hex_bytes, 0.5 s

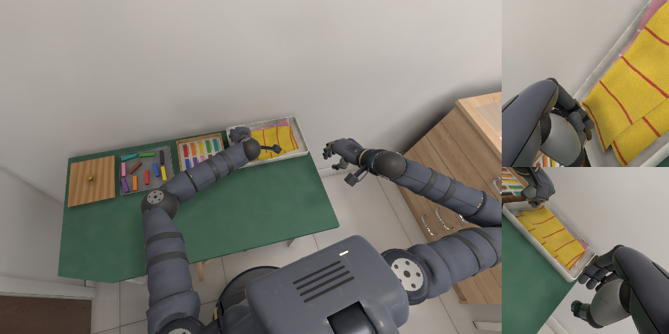R 296 752 432, -9 98 15, -51 -17 84, 25, tips 15 27 125, 21 67 125, 4 67 125, -12 67 121, -28 69 109. L -8 868 564, -19 97 13, 4 14 -99, 0, tips 21 -44 80, 17 -48 124, 6 -43 74, -10 -40 66, -22 -39 60. Base. Camera 924, 3 88 47, 100 -3 0

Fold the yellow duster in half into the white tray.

800800800800800800BD780080080080080080080080080080080080080080080078892594D7CE6A37C7FFF800800800800800800800800800800800800800800800800800800
